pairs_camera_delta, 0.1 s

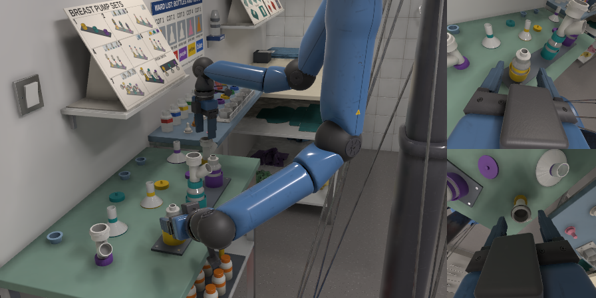R -62 -60 1558, 1 92 39, -58 -31 76, 68. L -105 170 1080, -41 5 91, 89 -19 41, 72. Base. Camera 1485, -2 -92 -39

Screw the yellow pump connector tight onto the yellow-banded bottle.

R: position x=+0 y=+18 z=+7 rotation rx=-0.1 ry=+0.2 rz=-0.5 grip=-40 | base forward=+0 left=+0 turn_left=+0.0
